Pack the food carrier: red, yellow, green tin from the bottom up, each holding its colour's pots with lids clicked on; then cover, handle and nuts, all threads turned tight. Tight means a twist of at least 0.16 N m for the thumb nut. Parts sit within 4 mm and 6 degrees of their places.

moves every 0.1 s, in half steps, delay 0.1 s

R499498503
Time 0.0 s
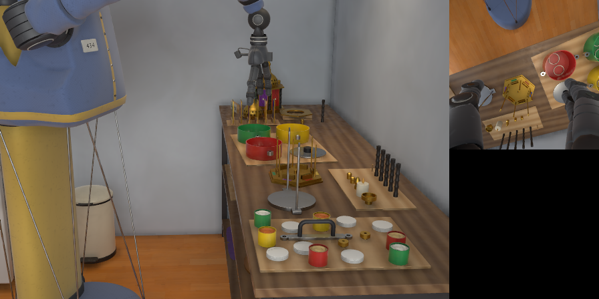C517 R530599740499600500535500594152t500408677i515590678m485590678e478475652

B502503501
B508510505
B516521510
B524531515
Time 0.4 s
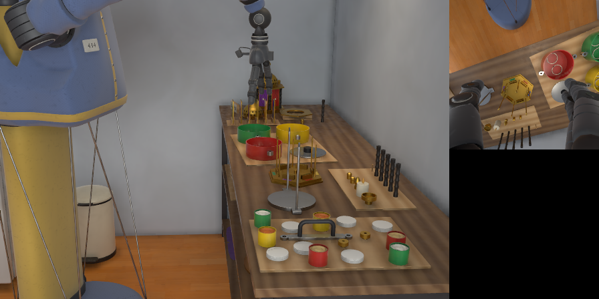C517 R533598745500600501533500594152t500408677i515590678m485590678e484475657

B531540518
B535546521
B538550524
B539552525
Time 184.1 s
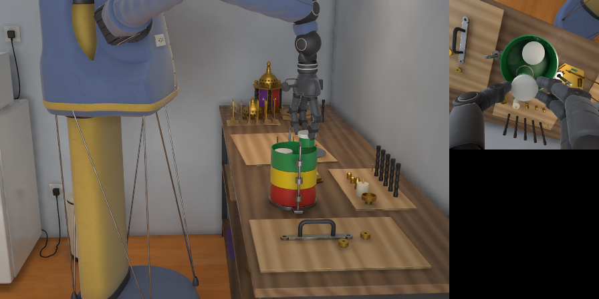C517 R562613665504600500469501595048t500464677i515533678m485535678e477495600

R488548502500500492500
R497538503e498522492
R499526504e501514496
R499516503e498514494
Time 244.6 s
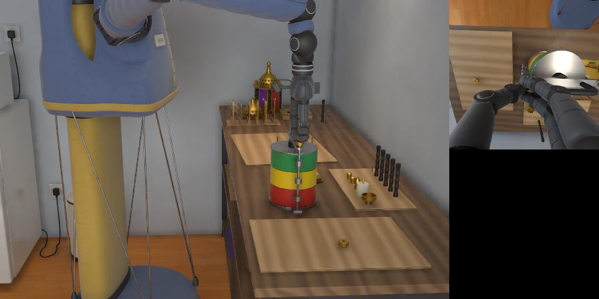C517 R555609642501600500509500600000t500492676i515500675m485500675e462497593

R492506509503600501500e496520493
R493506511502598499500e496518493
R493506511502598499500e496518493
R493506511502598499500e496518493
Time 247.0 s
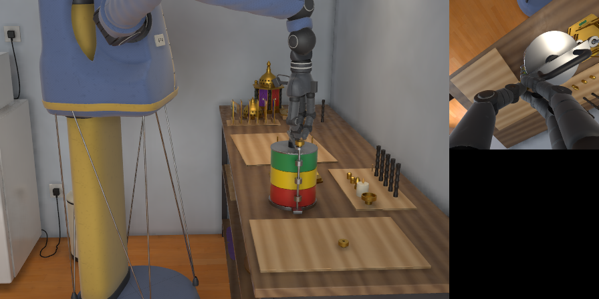C517 R554607643501600501548499588000t500493675i515504676m485503676e461495593

R503498503498400501500e506488505
R501498504500400500500
R501496504500402500500e503492503
R501496504500404500500t500501500
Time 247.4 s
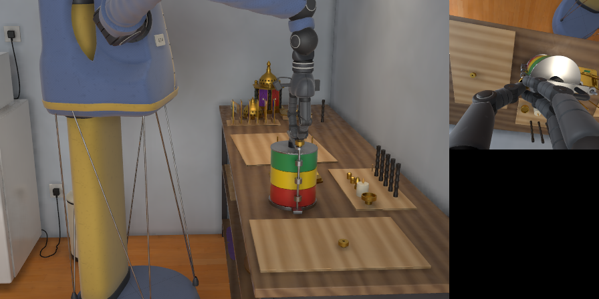C517 R555607643500600501477499597000t500492675i515506677m485506677e462492594

R501496504497406499500
R502498506497404499500i500499500
R500498506500402500500m500499500
R500496506500400500500
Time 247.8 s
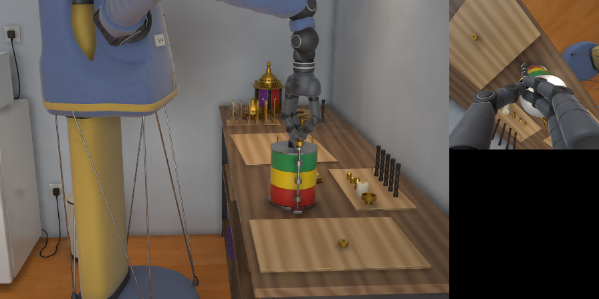C517 R556607643499600500420499560000t500492676i515506677m485506677e463490595

R500496506500402500500e504488505
R498498507498402501500t500502499
R498496507497400499500
R498496507500400500500t500502500i500499500e501490504
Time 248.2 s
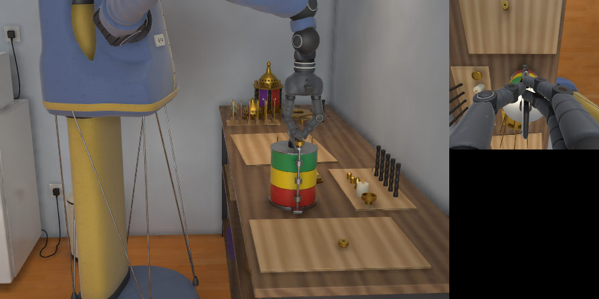C517 R556607644499600500400499492000t500492676i515506677m485506677e465488597

R495496506500400500500t500502500m500499500
R495498506500400500500e502486506
R495498506500400500500
R497496503498400501500
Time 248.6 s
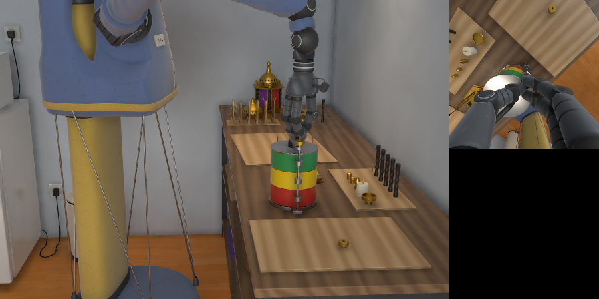C517 R555607645499600500431499428000t500493676i515506678m485506678e465485598

R495496504497400499500e499490504
R495496504500400500500
R495496504500402500500e497488503
R494498502500400500500
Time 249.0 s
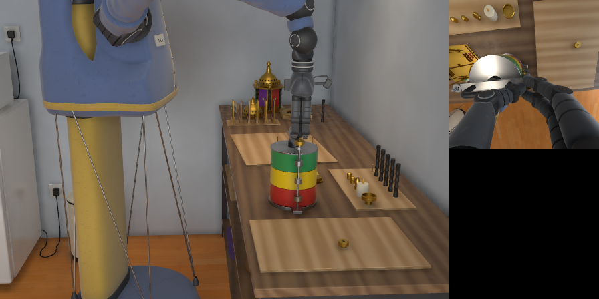C517 R555607645500600499496499400000t500493676i515506678m485506678e465482599

R494498502500404500500
R494508502500436500500
R497516503
R499514503500496500500e505520494
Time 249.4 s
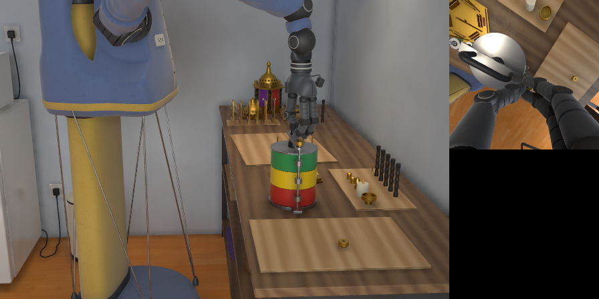C517 R554608645500600499550499413000t500493676i515506677m485505677e464480599

Re503518495
hold
hold
hold
R499508504500542500500
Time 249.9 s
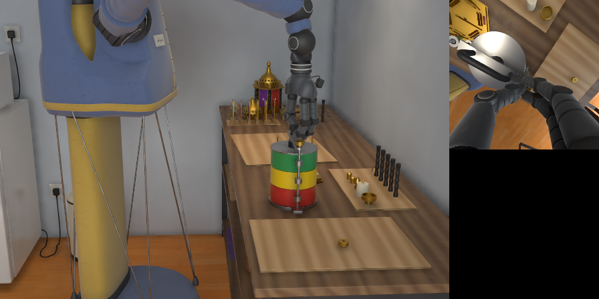C517 R554608645500600499550499413000t500492676i515505677m485505677e464481599

R500508506500582500500
R502508506502600499500e506526492
R501508504502602499500i500499500e504522492
R501508504502602499500e504522492
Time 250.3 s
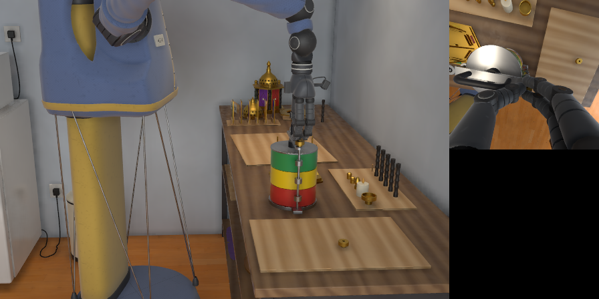C517 R555608645500600499507499400000t500492676i515505677m485506677e465484599

R499508503500602500500e501524491
R499508503500604500500e501526491
R499508503502604499500e500526492
R496508501502602499500e497524490
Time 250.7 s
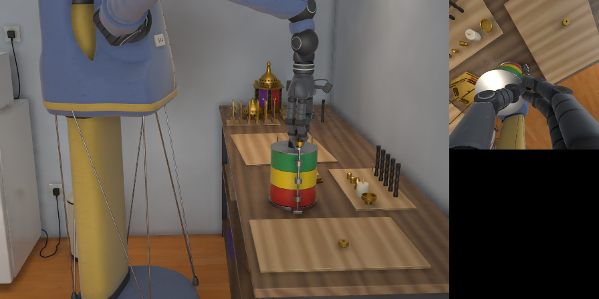C517 R556608644499600499432499427000t500492676i515505677m485506677e466487597

R496508501502602499500e500524492
R498508501502602499500e500524492
R498508501500602500500e500522492
R496508501500602500500e497524490
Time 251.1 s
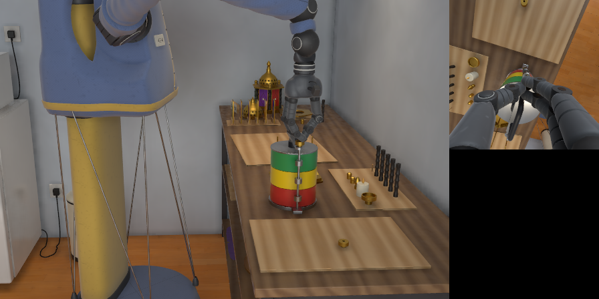C517 R556608644499600500402499482000t500492676i515504676m485505677e465489596

R496508501502602499500t500508496i500495499m500493499e495524491
R496508501502604499500t500518491i500488495m500486495e493522490
R494508502502602499500t500527485i500482491m500480491
R494508502501602502500
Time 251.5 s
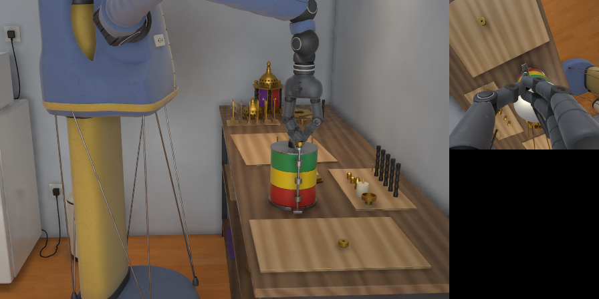C517 R556608643500600501419500559000t500492676i515502676m485502676e463493594

R490506501501602502500t500526485e498524492
R488506502501604502500i500485492e493518492
R487506504502604499500e491516492
R487506506503602501500
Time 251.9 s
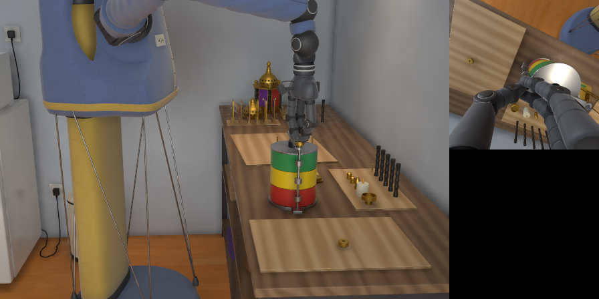C517 R556609642500600500470500596000t500492676i515501676m485500676e463495594

R488506508503602501500
R488506510503602501500e498520494
R489506512503600501500e498518494
R493506511503598501500e498516494
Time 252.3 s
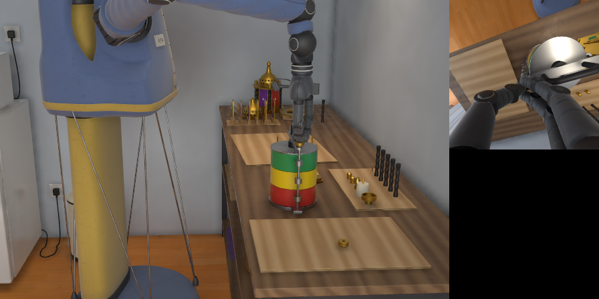C517 R555609642501600500542500591000t500492676i515501676m485500676e462498592

R497506509502598499500e498516494
R497506509502598499500e499514496
R499506509504598499500e496516495
R499506509504598499500e499518496
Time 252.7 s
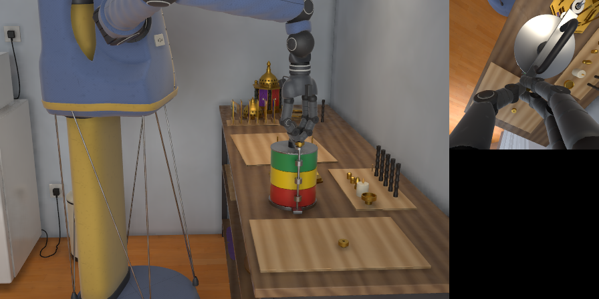C517 R554609643501600499590500543000t500492676i515501676m485500676e462499592

R499506509502596499500e501518496
R500506508502598499500e503518497
R500506508502602499500e503518497
R500500508502580499500e499506498
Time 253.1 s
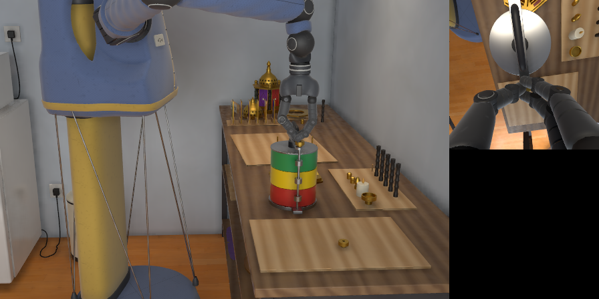C517 R554609644500600499594499466000t500493676i515501676m485500676e463502592

R500490506502540499500e496492501
R500484506e494490500
R497486505499504498500e496496499
R497492503t500507497i500498499m500498499
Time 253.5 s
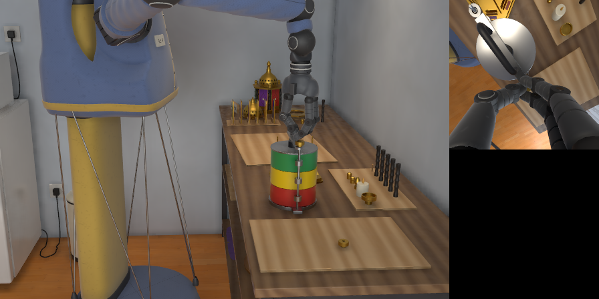C517 R554608645500600500582500442000t500494676i515501676m485501676e463500592

hold
Rt500509496m500497498
R499496503500490500500t500510495i500495497m500495497
R498496501500456500500t500511495i500494497m500494497
